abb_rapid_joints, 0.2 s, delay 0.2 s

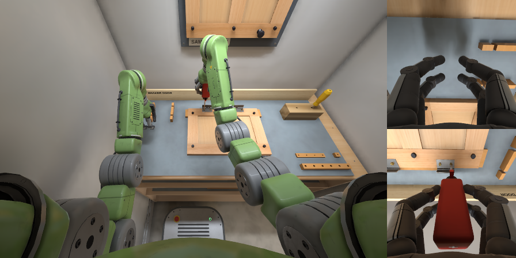R joints -14 45 14 70 116 149 39, 682 -66 193, 29 2 -96, -4 100 1, 35, tips 19 -24 146, 18 27 146, -18 26 146, -18 -25 146. L joints 3 -6 83 35 121 147 -62, 535 219 102, 0 0 -100, 100 0 0, 22, tips 19 19 146, 18 -19 147, -18 -20 147, -18 20 146. Torso joints 704. Base. Head 0 56. Camera 106 1 689, 56 0 -83, 0 -100 0
T_ROB_R: MoveAbsJ [-13.6,45.2,14.3,70.4,116.2,148.5,39.1], vmax, fine, tool0;
T_ROB_R: g_MoveTo 34.9;
T_ROB_R: Set_thumb [18.6,-24.0,146.1];
T_ROB_R: Set_index [18.4,26.9,146.2];
T_ROB_R: Set_middle [-18.4,25.9,145.9];
T_ROB_R: Set_ring [-18.4,-25.0,145.7];
T_ROB_L: MoveAbsJ [2.7,-5.5,83.2,34.8,120.7,147.1,-62.3], vmax, fine, tool0;
T_ROB_L: g_MoveTo 22.4;
T_ROB_L: Set_thumb [18.5,19.4,146.5];
T_ROB_L: Set_index [18.4,-19.1,146.8];
T_ROB_L: Set_middle [-18.4,-19.6,146.7];
T_ROB_L: Set_ring [-18.4,19.9,146.5];
Set_torso [704.1];
Set_base [0.0,0.0,0.0];
Set_head [-0.1,56.0];

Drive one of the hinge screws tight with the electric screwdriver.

T_ROB_R: MoveAbsJ [-13.5,45.2,12.4,70.8,118.6,145.5,41.5], vmax, fine, tool0;
T_ROB_R: g_MoveTo 20.1;
T_ROB_R: Set_thumb [18.3,9.4,130.0];
T_ROB_R: Set_index [19.4,-20.1,120.2];
T_ROB_R: Set_middle [-17.4,-19.0,121.0];
T_ROB_R: Set_ring [-17.4,18.1,121.7];
T_ROB_L: MoveAbsJ [2.7,-4.9,82.6,34.5,120.8,146.9,-62.2], vmax, fine, tool0;
T_ROB_L: g_MoveTo 22.5;
T_ROB_L: Set_thumb [18.5,19.3,146.7];
T_ROB_L: Set_index [18.4,-19.4,147.3];
T_ROB_L: Set_middle [-18.4,-19.9,146.8];
T_ROB_L: Set_ring [-18.4,20.0,146.4];
